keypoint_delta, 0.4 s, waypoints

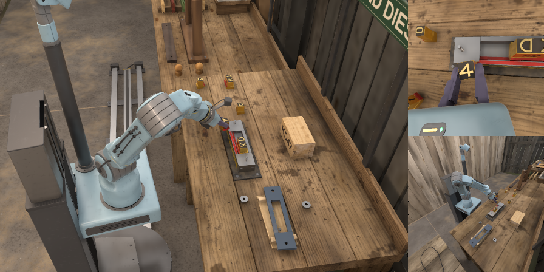R 80 1001 1136, 68 69 25, 35 -1 -94, 26. Base. Camera 1084, 0 68 73, 100 0 0

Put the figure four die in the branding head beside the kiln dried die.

R510491539528501377487501423 B500500500
